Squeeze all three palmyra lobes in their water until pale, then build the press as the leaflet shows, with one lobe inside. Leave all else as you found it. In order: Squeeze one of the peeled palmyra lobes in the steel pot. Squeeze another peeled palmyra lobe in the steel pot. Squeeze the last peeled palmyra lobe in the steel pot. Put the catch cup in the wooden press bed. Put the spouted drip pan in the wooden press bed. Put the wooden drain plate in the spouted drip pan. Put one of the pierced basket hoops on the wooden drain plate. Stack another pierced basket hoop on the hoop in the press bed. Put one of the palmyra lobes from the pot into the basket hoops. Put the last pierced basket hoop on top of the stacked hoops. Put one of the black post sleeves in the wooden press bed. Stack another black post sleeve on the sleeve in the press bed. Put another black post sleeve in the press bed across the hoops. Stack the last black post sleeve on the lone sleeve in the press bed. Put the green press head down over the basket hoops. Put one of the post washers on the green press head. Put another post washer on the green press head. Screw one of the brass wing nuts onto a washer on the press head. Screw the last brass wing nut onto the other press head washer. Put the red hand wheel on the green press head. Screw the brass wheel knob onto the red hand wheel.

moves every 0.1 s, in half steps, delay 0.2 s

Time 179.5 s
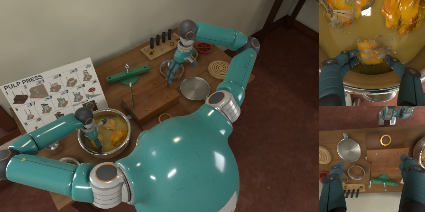C556 R539700426500600500419500441126t500425646i512574647m488574647e608670435 L439757369499600502558502419061t500540646i512461647m488461646e394677312

hold
Li500502500
L500508500
L500490500
L500474500i500501500
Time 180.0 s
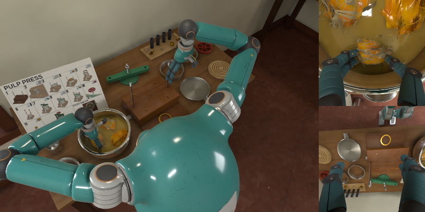C556 R539700426500600500419500441126t500425646i512574647m488574647e608670435 L439757369499600502558502419061t500539645i512461647m488461647e394677312

L500466500t500498501
L500468498t500502501i500499500
L500482500t500504501
Lt500504500m500499500
Lt500503500
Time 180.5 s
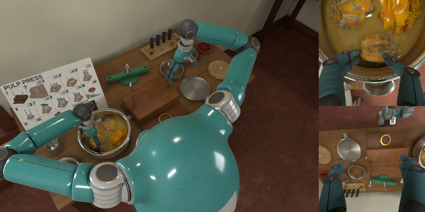C556 R539700426500600500419500441126t500425646i512574647m488574647e608670435 L439750369499600502558502419059t500538646i512462647m488462647e394674311

hold
hold
hold
Lt500501499
hold
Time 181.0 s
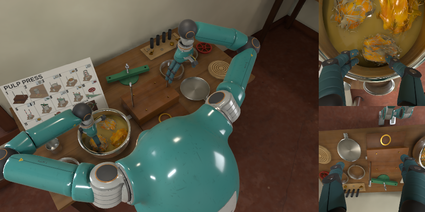C556 R539700426500600500419500441126t500425646i512574647m488574647e608670435 L439750369499600502558502419062t500540646i512462647m488461647e394674311

hold
hold
hold
hold
hold
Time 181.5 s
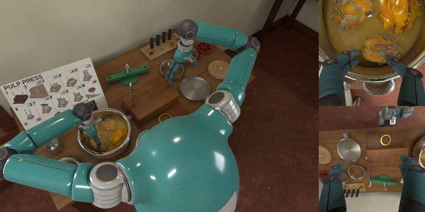C556 R539700426500600500419500441126t500425646i512574647m488574647e608670435 L439750369499600502558502419063t500541645i512462647m488461647e394674311

Lt500499500
R500500500
hold
hold
hold
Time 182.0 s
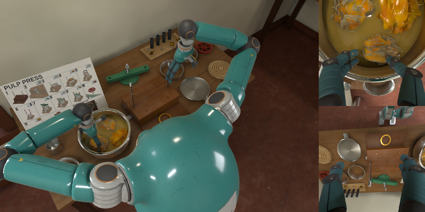C556 R539700426500600500419500441126t500425646i512574647m488574647e608670435 L439750369499600502558502419062t500541645i512462647m488461647e394674311

hold
L505508495500490498500t500499501
L508516489498478498500
L512522486498470498500
L514526486498466498500
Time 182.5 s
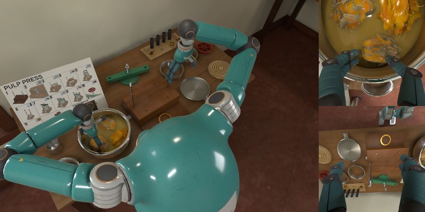C556 R539700426500600500419500441126t500425646i512574647m488574647e608670435 L440752368500600501565501424062t500540646i512462647m488461647e394675311

L511532490498474498500
L507536493500488500500t500501500
L503536495500496500500
L501544496t500500499m500501500
L499542494e503516508
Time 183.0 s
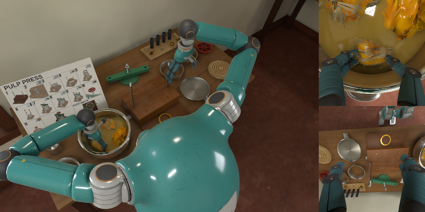C556 R539700426500600500419500441126t500425646i512574647m488574647e608670435 L442758366500600501577501437064t500541646i512461646m488459646e394679311

hold
Lt500498501m500504501
hold
Lt500497502
Li500502502m500505502
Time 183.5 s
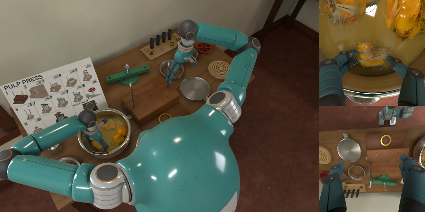C556 R539701426500600500419500441126t500425646i512574647m488574647e608670435 L442759367500600502577501437066t500542644i512460646m488459646e394679312

L497536492t500496502
L497534492m500506502
L499500492t500495502
L499474492i500503502
L499502496t500496501m500506501
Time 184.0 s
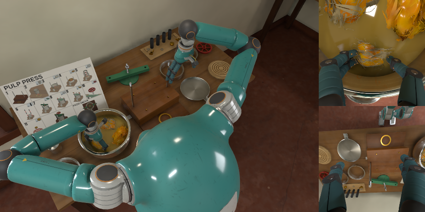C556 R539701426500600500419500441126t500425646i512574647m488574647e608670435 L442757366500600501577501437064t500541646i512460646m488459647e394678312

L498538498t500498500m500504500
L500552498t500501499i500500499m500500499
L501546494m500499499
L499508494
L497476492
